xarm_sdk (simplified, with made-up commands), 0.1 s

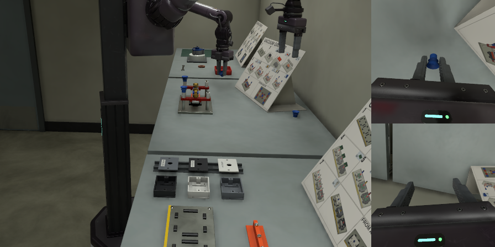R 493 -349 1155, 0 0 -100, -6 100 0, 79. L 470 277 932, 3 1 -100, 60 -80 1, 24. Base. Camera -188 -1571 1390, 23 91 -36, 97 -24 2
right.set_servo_cartesian([493.5, -349.4, 1154.7, 179.9, 0.0, -176.3])
right.set_gripper_position(611)
left.set_servo_cartesian([469.8, 277.1, 932.2, 179.5, -1.4, 37.1])
left.set_gripper_position(186)
base.move(0.0, 0.0, 0.0)

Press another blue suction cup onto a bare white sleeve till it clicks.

right.set_servo_cartesian([493.5, -349.4, 1154.7, 179.8, 0.0, -176.3])
left.set_servo_cartesian([470.6, 276.1, 932.5, 179.7, 5.0, 48.1])
left.set_gripper_position(172)
base.move(0.0, -0.1, 0.0)
